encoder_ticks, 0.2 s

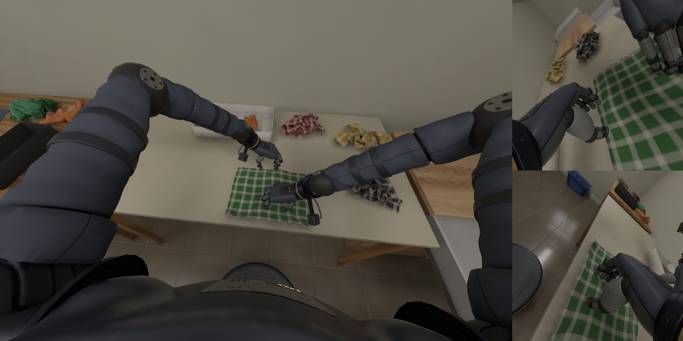R joints 99 23 -143 113 23 -5 57, 379 -30 869, 0 3 -100, 6 100 3, 44, tips 15 17 124, 21 76 125, 4 77 125, -12 77 122, -28 79 109. L joints 96 10 -146 72 10 25 82, 560 18 871, 0 -3 -100, -11 99 -3, 45, tips 15 -17 125, 21 -77 125, 4 -77 125, -13 -77 122, -28 -79 109. Torso joints 764. Base. Head 8 55. Camera 122 9 1465, 57 8 -82, 14 -99 0
3173,2310,419,3335,2305,1994,2700,44,15,17,124,21,76,125,4,77,125,-12,77,122,-28,79,109,3146,2161,387,2872,2157,2335,2979,45,15,-17,125,21,-77,125,4,-77,125,-13,-77,122,-28,-79,109,764,0,0,2048,2138,2673

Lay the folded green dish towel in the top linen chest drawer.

3161,2253,413,3297,2308,2012,2699,44,15,17,124,21,76,125,4,77,125,-12,77,122,-28,79,109,3105,2129,409,2799,2074,2378,3028,45,15,-17,125,21,-77,125,4,-77,125,-12,-77,122,-28,-79,109,765,0,0,2048,2139,2674
